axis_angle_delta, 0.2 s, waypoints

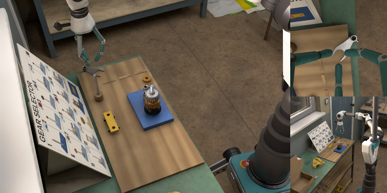R 686 -336 90, -2 0 -100, -48 -88 1, 28, tips 0 -21 200, 17 10 200, -17 10 199. Base. Camera 675 654 911, -13 -67 -73, -97 23 -4

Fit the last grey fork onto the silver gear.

position: 2.7 -3.4 -1.9; rotation: -0.06 -0.05 1.00 5.3; gripper: 2.8; thumb: 0.0 0.0 0.0; index: 0.0 0.0 0.0; middle: 0.0 0.0 0.0
base: 0.0 0.0 0.0
